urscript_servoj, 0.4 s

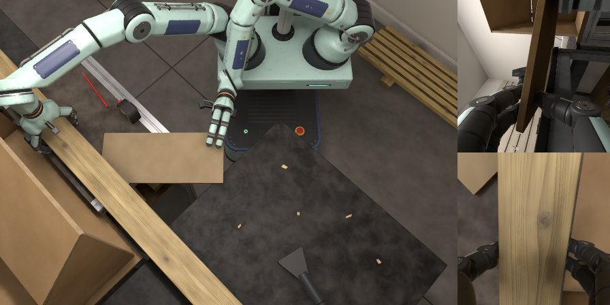R joints 35 30 -18 49 -37 105 -38, 473 -746 974, 0 0 -100, 71 -71 0, 88, tips 0 -58 177, 15 53 178, -15 53 178. L joints -87 71 -24 115 92 -96 33, 497 -260 945, 95 -19 23, 19 -20 -96, 2, tips 0 11 175, 15 -11 178, -15 -17 179. Torso joints 366. Camera 961 -200 2164, -34 -1 -94, 0 100 -1
servoj([0.6089, 0.5232, -0.3109, 0.8541, -0.6498, 1.8338, -0.6594]) # right
rq_move(107) # right
set_thumb([0.000, -0.058, 0.177]) # right
set_index([0.015, 0.053, 0.178]) # right
set_middle([-0.015, 0.053, 0.178]) # right
servoj([-1.5228, 1.2466, -0.4201, 2.0119, 1.6054, -1.6829, 0.5796]) # left
rq_move(251) # left
set_thumb([0.000, 0.011, 0.175]) # left
set_index([0.015, -0.011, 0.178]) # left
set_middle([-0.015, -0.017, 0.179]) # left
set_torso([0.366])

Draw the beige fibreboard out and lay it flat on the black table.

servoj([0.6048, 0.5172, -0.3127, 0.8495, -0.6576, 1.8490, -0.6665]) # right
rq_move(131) # right
set_thumb([0.000, -0.026, 0.172]) # right
set_index([0.015, 0.026, 0.174]) # right
set_middle([-0.015, 0.026, 0.174]) # right
servoj([-1.5868, 1.2293, -0.4906, 2.2327, 1.6731, -1.7613, 0.8057]) # left
rq_move(255) # left
set_thumb([0.000, -0.013, 0.163]) # left
set_index([0.015, 0.009, 0.168]) # left
set_middle([-0.015, 0.013, 0.164]) # left
